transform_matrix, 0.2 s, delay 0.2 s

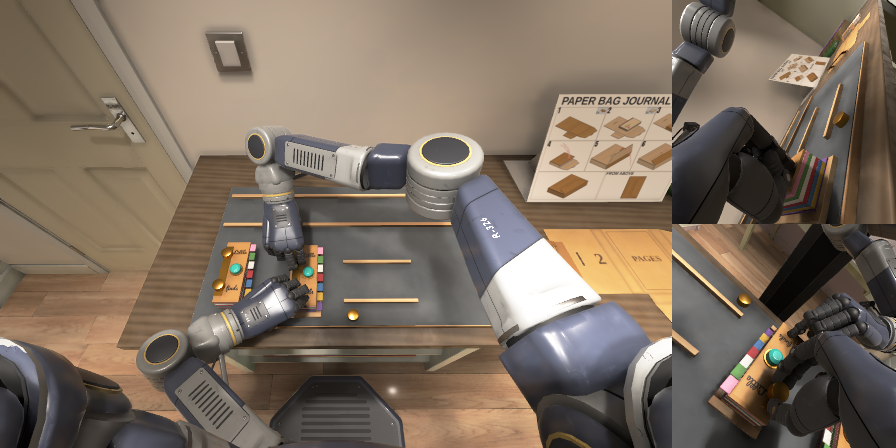R 401 87 956, 0 -1 -100, -99 -15 0, 16, tips 16 31 124, 23 62 124, 6 63 125, -10 40 62, -21 40 56. L 302 69 946, 53 -40 -75, -25 77 -59, 0, tips 21 -44 81, 17 -51 125, 6 -44 74, -10 -40 66, -22 -39 59. Base. Head 0 54. Camera 105 2 1478, 59 0 -81, 0 -100 0
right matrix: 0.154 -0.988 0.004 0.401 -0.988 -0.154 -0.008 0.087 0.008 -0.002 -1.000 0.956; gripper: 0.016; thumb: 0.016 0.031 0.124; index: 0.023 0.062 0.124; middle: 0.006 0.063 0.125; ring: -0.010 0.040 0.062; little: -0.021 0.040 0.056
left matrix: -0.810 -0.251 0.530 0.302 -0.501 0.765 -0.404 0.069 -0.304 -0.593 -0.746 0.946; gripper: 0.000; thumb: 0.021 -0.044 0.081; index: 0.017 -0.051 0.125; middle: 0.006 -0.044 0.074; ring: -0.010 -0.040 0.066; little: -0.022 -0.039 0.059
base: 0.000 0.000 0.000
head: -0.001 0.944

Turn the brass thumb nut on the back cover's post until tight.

right matrix: -0.644 -0.765 0.000 0.401 -0.765 0.644 -0.005 0.086 0.004 -0.003 -1.000 0.956; gripper: 0.001; thumb: 0.015 0.041 0.121; index: 0.023 0.060 0.124; middle: 0.006 0.058 0.123; ring: -0.010 0.040 0.058; little: -0.021 0.040 0.053
left matrix: -0.811 -0.254 0.527 0.303 -0.500 0.768 -0.400 0.068 -0.303 -0.589 -0.749 0.944; thumb: 0.022 -0.044 0.081; index: 0.016 -0.053 0.125; middle: 0.006 -0.043 0.074; ring: -0.010 -0.040 0.067; little: -0.022 -0.038 0.060
